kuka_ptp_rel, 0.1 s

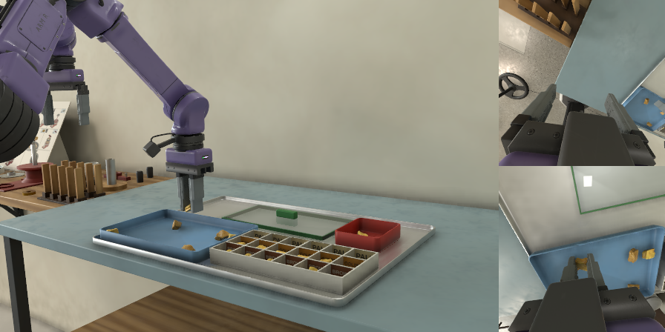R joints 141 -8 -20 104 41 -51 2, 495 -334 56, 0 0 -100, -35 -94 0, 22. L joints 136 -9 28 56 16 -97 57, 586 39 230, 0 0 -100, 0 -100 0, 94. Torso joints 684. Base. Camera -494 -815 327, 93 33 -17, 33 -94 -3

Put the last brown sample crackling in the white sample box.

R: PTP_REL {A1 0.74, A2 1.58, A3 -2.20, A4 1.33, A5 -0.42, A6 0.60, A7 -3.09}
R: GRIP(19.4)
L: PTP_REL {A1 0.01, A2 0.10, A3 -0.03, A4 0.09, A5 -0.04, A6 0.09, A7 -0.10}
